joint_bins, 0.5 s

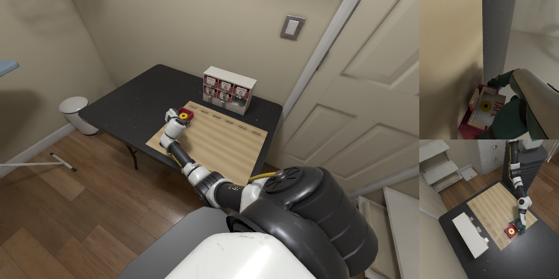R joints 29 1 65 -42 -36 -20, 651 -339 778, 30 -77 -56, 93 36 -1, 96, tips 15 -10 124, 24 101 126, 6 103 125, -10 40 66, -21 39 59. Torso joints 295. Base. Head -40 49. Camera 87 -53 1387, 44 -42 -79, -64 -77 5

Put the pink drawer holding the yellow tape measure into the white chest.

128 128 128 128 128 128 182 128 141 130 128 124 129 128 121 128 128 128 126 128 128 126 128 128 128 128 128 128
